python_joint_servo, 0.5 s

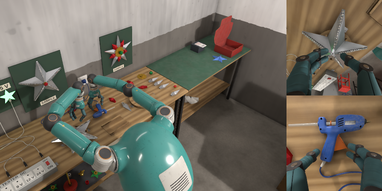R joints 125 31 -82 32 103 -96 -61, 672 -97 37, -13 5 -99, 1 100 5, 70, tips 0 -46 146, 12 42 147, -12 39 146. L joints 138 54 -86 87 -74 103 -90, 543 129 142, -4 21 -98, -88 -46 -6, 29, tips 0 24 146, 12 -23 147, -12 -23 147. Torso joints 298. Base. Camera -544 591 1223, 56 -55 -62, -69 -73 2
right.servo_j([2.187, 0.538, -1.437, 0.559, 1.804, -1.673, -1.059])
right.gripper.move(0.070)
right.move_thumb(0.000, -0.046, 0.146)
right.move_index(0.012, 0.042, 0.147)
right.move_middle(-0.012, 0.039, 0.146)
left.servo_j([2.407, 0.935, -1.494, 1.518, -1.295, 1.806, -1.565])
left.gripper.move(0.029)
left.move_thumb(0.000, 0.024, 0.146)
left.move_index(0.012, -0.023, 0.147)
left.move_middle(-0.012, -0.023, 0.147)
torso.move(0.298)
base.move(0.000, 0.000, 0.000)

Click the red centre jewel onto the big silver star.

right.servo_j([2.269, 0.775, -1.472, 0.881, 1.891, -1.712, -0.931])
right.gripper.move(0.061)
right.move_thumb(0.000, -0.040, 0.146)
right.move_index(0.012, 0.038, 0.147)
right.move_middle(-0.012, 0.038, 0.147)
left.servo_j([2.438, 1.317, -1.490, 1.735, -1.209, 1.802, -1.220])
left.gripper.move(0.030)
torso.move(0.297)
